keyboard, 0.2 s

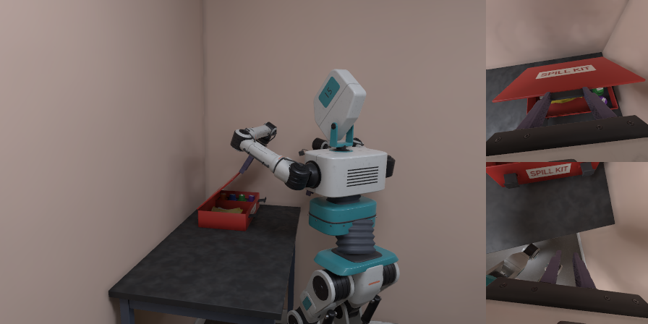R 350 498 1763, -12 98 17, 56 -8 83, 29. L 6 398 1857, -51 85 11, 21 0 98, 80. Base. Camera 669, 0 19 98, 100 0 0

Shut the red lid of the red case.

L> d26 f39 s6 l2 x6
